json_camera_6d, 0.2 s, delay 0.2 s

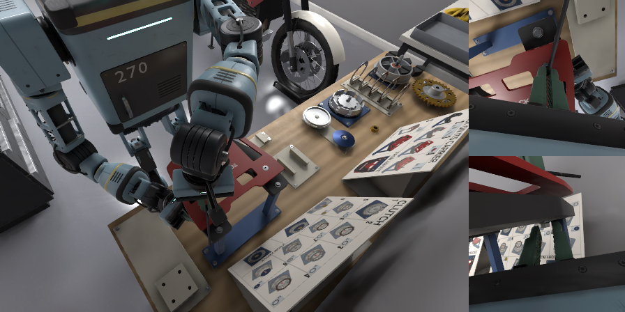R -72 155 624, 79 15 -59, -51 70 -51, 18. L -63 108 551, -5 57 82, -99 8 -11, 4. Base. Camera 771, 5 -57 -82
{"right": {"position": [-0.072, 0.155, 0.624], "rotation": [-0.330, -0.702, -0.631, -0.510, 0.695, -0.507], "gripper": 0.018}, "left": {"position": [-0.063, 0.108, 0.551], "rotation": [0.133, 0.816, -0.563, -0.990, 0.083, -0.113], "gripper": 0.004}, "base": [0.000, 0.000, 0.000]}

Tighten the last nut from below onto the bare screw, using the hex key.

{"right": {"position": [-0.072, 0.155, 0.624], "rotation": [-0.332, -0.702, -0.630, -0.509, 0.696, -0.507], "gripper": 0.018}, "left": {"position": [-0.063, 0.108, 0.551], "rotation": [0.887, 0.401, -0.231, -0.460, 0.716, -0.526], "gripper": 0.000}, "base": [0.000, 0.000, 0.000]}
